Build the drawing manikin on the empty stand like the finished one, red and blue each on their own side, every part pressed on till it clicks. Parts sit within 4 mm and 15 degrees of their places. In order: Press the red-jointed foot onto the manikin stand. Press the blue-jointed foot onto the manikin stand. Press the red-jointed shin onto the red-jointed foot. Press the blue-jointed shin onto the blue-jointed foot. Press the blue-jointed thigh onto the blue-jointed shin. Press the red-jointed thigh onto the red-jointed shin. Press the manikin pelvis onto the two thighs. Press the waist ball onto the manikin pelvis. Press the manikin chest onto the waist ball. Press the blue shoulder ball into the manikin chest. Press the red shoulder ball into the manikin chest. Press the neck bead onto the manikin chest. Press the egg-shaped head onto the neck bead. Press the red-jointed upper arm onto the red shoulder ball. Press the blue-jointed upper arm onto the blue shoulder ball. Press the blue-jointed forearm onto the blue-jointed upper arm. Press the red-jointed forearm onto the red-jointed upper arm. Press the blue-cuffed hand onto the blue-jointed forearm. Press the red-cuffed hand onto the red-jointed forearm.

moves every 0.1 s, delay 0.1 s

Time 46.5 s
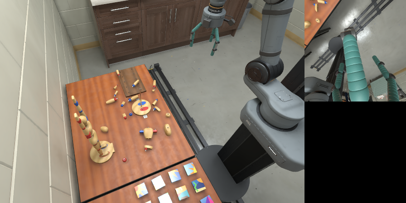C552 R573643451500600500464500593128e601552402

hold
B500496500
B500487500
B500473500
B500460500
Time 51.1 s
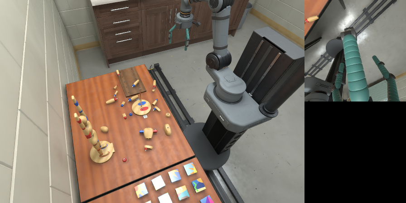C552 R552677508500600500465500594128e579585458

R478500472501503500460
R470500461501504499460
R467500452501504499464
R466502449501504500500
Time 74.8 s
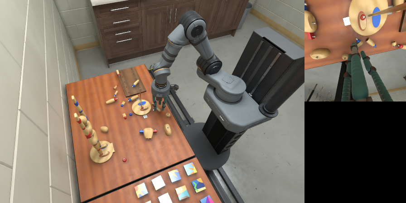C552 R512718407500600500422500563038e541593416

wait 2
R500507499
R500514499
R500519499
R500520499
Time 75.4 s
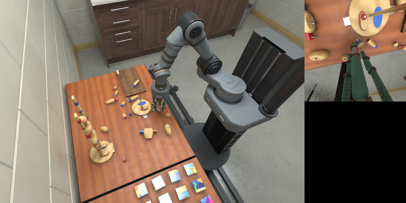C552 R512721407500600500422500563038e537596415

R500516500
R500509500
R500503500
R500501500
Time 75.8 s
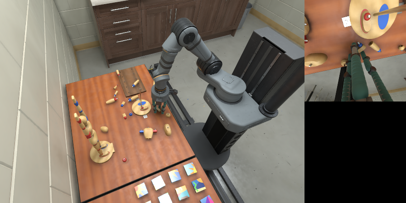C552 R512727406500600500422500563038e533599413

hold
hold
R500500500500500500476
hold
hold
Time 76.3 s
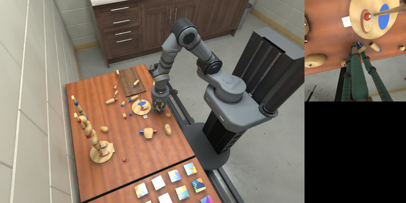C552 R512727406500600500422500563033e533599413

hold
hold
hold
R500499500
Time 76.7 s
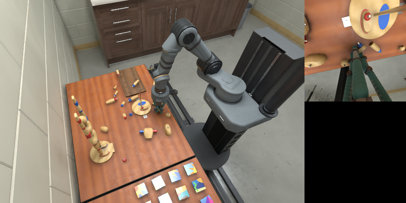C552 R512727406500600500422500563016e533599413

R500497500
R500493500
R500487500
R498481498500501500500
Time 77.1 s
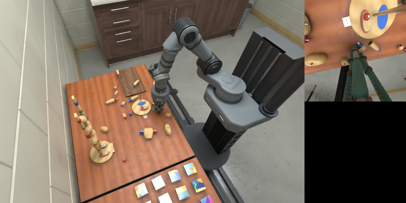C552 R512724406500600500422500563016e535597414

R491480493500503500500
R482483486500506500500
R470492476500510500500
R460500468500512500500
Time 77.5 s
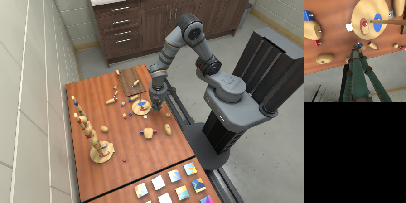C552 R505717401500600500428500569016e536595412

R454505464500514499500
R454507464500514500500
R460509469500512501500e475523479
R469511475500510501500e480521483
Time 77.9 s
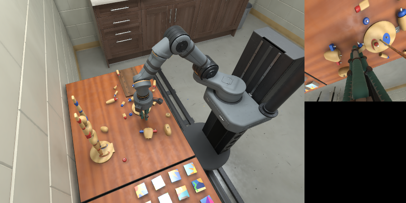C552 R486720386501600500443501582016e523603401

R481512486500507501500
R491513493
R496511498
R499508500
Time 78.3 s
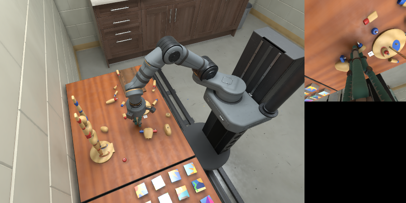C552 R480725382501600500448500586016e517609397

R500505500
R501503500
hold
hold
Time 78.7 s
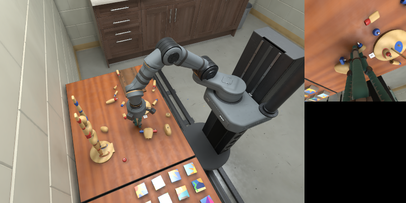C552 R480727382500600500448500586016e517610397

hold
R500500500500500500516
hold
hold
hold
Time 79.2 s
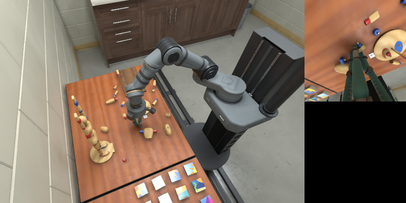C552 R480727382500600500448500586028e517610397

hold
hold
hold
R500498500
R500494500
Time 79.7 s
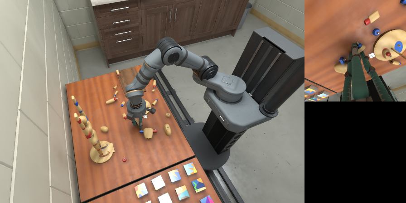C552 R480727382500600500448500586032e517610397

R500486500
R500480500500501500500
R499477500500505500500
R499478500500511500500
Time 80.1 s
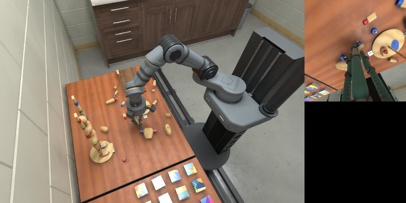C552 R480720382500600500449500586032e520605398

R498484500501519501500
R497491500501526501500
R497495500501530500500
R496497501501532500500
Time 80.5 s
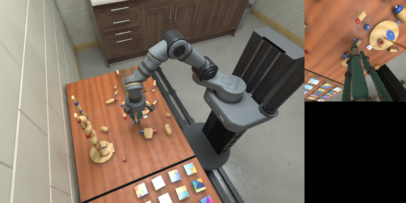C552 R479714382499600501479499598032e522602398

R496499500502533501500
R497499500502533502500
R497499500501533502500
R497498500501533502500
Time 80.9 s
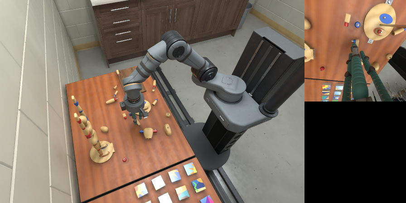C552 R478713382499600504527497596032e521602396

R496498500501533502500
R496499500501533503500
R497500501501532503500
R497501501500530503500
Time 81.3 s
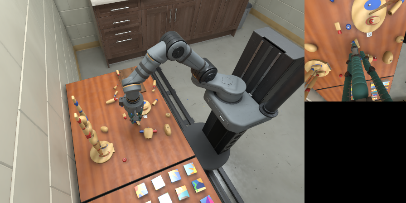C552 R476713382497600506570498572032e521602395

R497507501500524502500e496506499
R498512501501516501500e495510499
R499512501500508501500e495508499
R499509500500503501500
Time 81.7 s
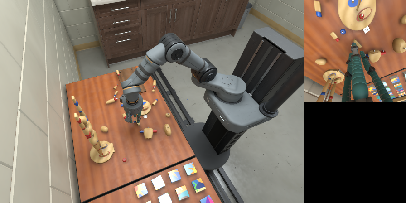C552 R475716383497600508588499547032e519605394

R500506500
R500503500
hold
hold
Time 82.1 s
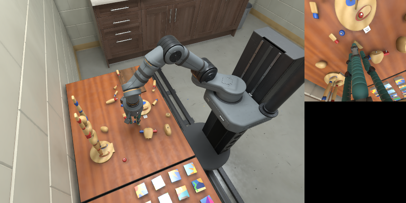C552 R475718383497600508589500546032e518606394

hold
R500502500500499500540
R500505500500498500540
R501507500500496500540
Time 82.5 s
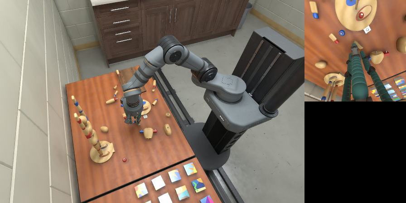C552 R475719383496600508588500547038e518606394

R501509500500496500540
R500513501500497500500
R500517501500498500500
R499514501
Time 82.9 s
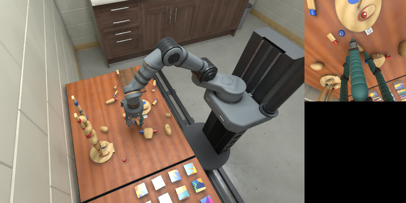C552 R475725383496600508586499551073e516609393

R500508500
R500503500
hold
hold
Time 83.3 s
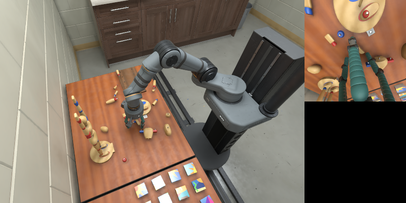C552 R475727383496600507586500551078e515610393

R500500500
R500500500500500500469
hold
hold
hold
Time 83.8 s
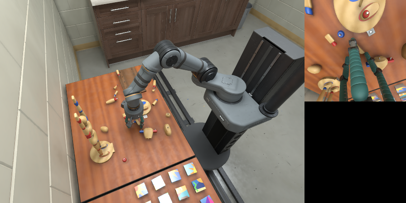C552 R475727383496600507586500551062e515610393

hold
hold
hold
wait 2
R500497500500500500506
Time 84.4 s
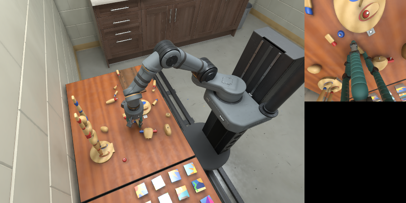C552 R475727383496600507586500551051e515610393

R500493500
R501486500
R503479501499498499500
R509475503497494496500
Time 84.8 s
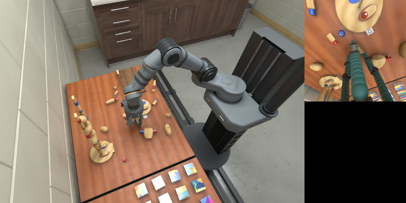C552 R475721383496600507585500552051e518606394

R517476506494490492500
R526481507488484488500
R534486508483479486500
R536490506478477489500
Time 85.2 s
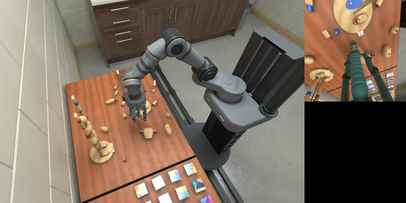C552 R486713386511599492571498570051e521601404

R535492503475478493500
R531495500473479499500
R526498499472481504500
R522501500472483510500
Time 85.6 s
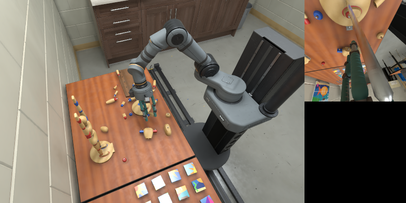C552 R499710386520590461546526585051e525601419

R517504500472485515500
R513508501475488520500e512516537
R508512503478491524500e513521535
R505517505483494524500e510524529
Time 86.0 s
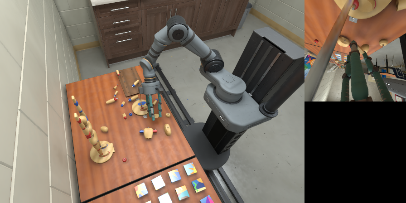C552 R505713386507575434517565575051e530607434

R502520505488497521500e506526522
R501520504494499513500e503522513
R501517503498500506500
R500513501499500503500
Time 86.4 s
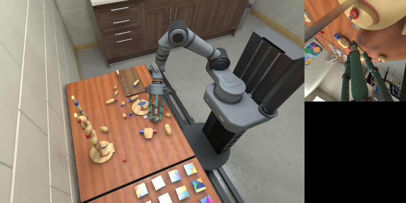C552 R506721388494567426500574567051e531617441

R500510500500500501500
R500506500
R500503500
R500502500
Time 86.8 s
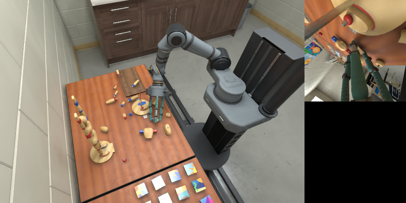C552 R506724388493567426499574567051e530619441

R500501500
hold
hold
R500501500500500500523
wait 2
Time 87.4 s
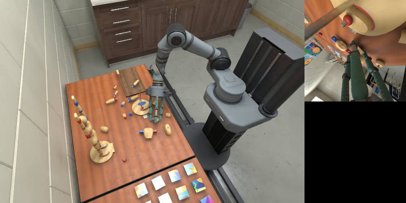C552 R506724388493566426499575567054e530619441

hold
hold
hold
R500499502
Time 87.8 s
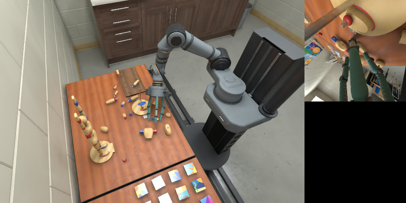C552 R506724388493566426499575567072e530619441

R501497504
R501492508
R501485513
R501478515502502496500
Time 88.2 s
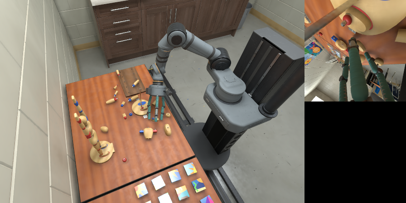C552 R506722390493566426499575567074e532616443

R500473514505504490500
R500471509509507484500
R499473503512511478500
R498477499516515475500
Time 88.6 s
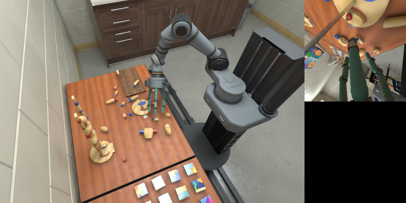C552 R507710395499574432517567572074e537603440

R497484498518519476500
R496491498520522481500
R497497498520524485500
R496504498519527489500
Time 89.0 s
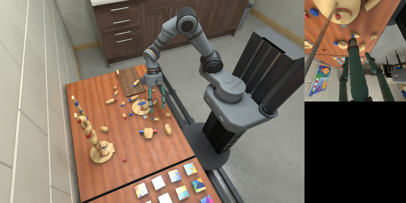C552 R505704395507588453557535574074e539594429

R495512498518528493500
R496519497515526496500
R496525496511521499500
R497524496507514500500
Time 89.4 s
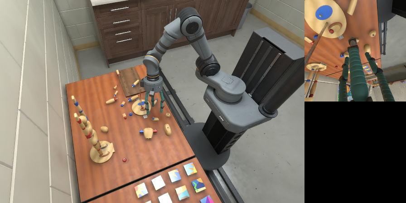C552 R503710394502596473584513552074e537593419

R499518497503507501500
R500510498501502501500
R501504500
R500501500
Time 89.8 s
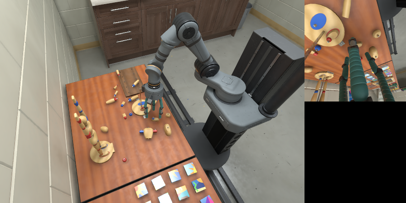C552 R503717393499597477589511544074e534595416

hold
hold
hold
R500503499500501500467
R499508498
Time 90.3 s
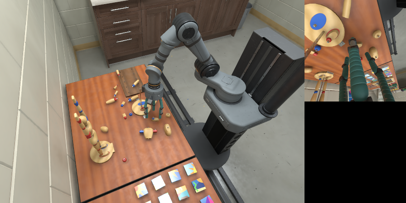C552 R503717393499597477589512544074e533595416

R499513498500502499500
R499516497
R499514497500501500500
R500509498
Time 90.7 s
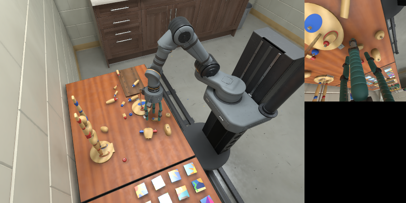C552 R502724392499597477590511542059e529599414

R500504499
hold
hold
hold
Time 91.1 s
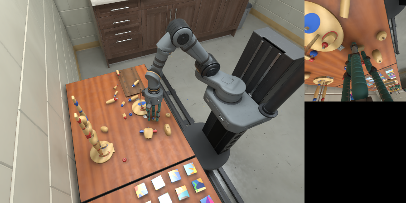C552 R502725391499597477590511542041e529600414

R500500500500500500460
hold
hold
hold
hold
